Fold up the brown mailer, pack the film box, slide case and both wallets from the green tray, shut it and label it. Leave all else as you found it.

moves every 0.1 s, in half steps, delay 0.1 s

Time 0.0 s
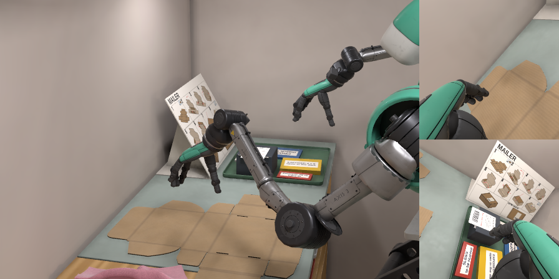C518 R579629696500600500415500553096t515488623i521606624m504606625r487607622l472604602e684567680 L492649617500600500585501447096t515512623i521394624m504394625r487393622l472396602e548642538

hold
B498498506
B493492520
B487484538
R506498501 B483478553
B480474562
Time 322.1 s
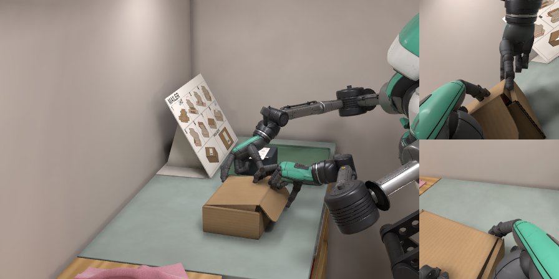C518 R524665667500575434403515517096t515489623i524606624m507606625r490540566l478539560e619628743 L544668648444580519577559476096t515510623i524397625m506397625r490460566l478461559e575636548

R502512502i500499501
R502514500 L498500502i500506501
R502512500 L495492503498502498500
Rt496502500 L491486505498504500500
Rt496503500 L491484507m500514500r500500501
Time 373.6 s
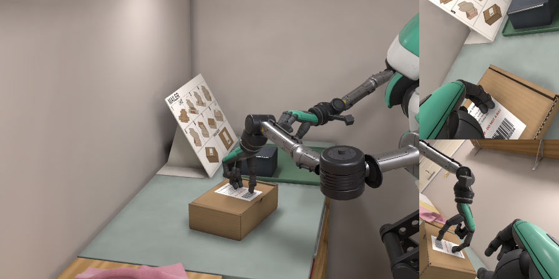C518 R554641678440571463440429463010t515529624i515564625m507544574r490540566l479539559e662601754 L524661642506600492557490418043t515482624i524424625m506424625r490460566l478461559e569616548

L540500475
L542500478
L537496479
L522482487
L507472495
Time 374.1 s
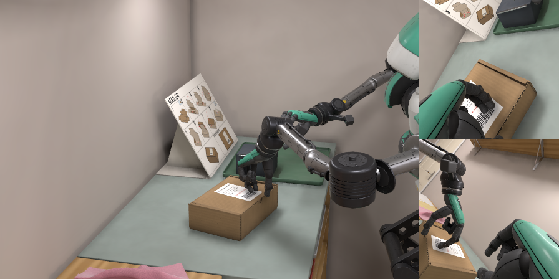C518 R554641678440571463440429463010t515529624i515564625m507544574r490540566l479539559e662601754 L534662636506600492557490418043t515482624i524424625m506424625r490460566l478461559e573617539

L502478500
hold
L500498500
hold
L500502502
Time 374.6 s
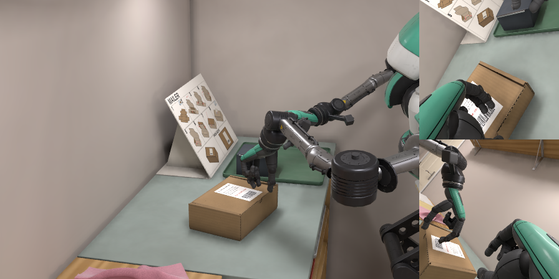C518 R554641679440571463440429463010t515529624i515564625m507544574r490540566l479539559e662601754 L535658635506599492557490418043t515482624i524424625m506424625r490460566l478461559e573615539

L497512504
L495522503
L496524501
L498522500e500502498
hold
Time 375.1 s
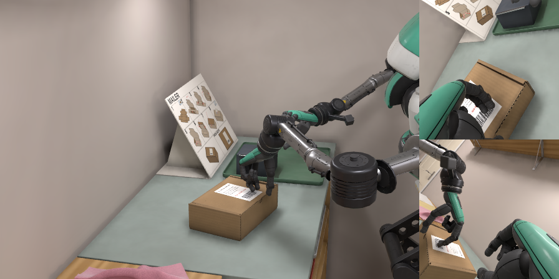C518 R554641679440571463440429463010t515529624i515564625m507544574r490540566l479539559e662601754 L535661636506599492557489418043t515482624i524424625m506424625r490460566l478461559e573617540

L500506498500498500500
Li500500501
hold
L496506499i500499501
L485506508
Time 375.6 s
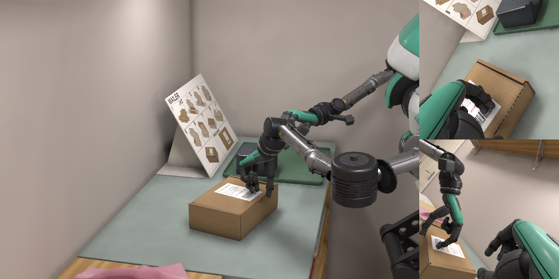C518 R554641678440571463440429463010t515529624i515564625m507544574r490540566l479539559e662601754 L534662636506600493557491418043t515482624i524425625m506425625r490460566l478461559e573616539

L469504516
L461504519m500498501
L459504520i500496500
L461504521i500495500m500497501
L460504523i500494500
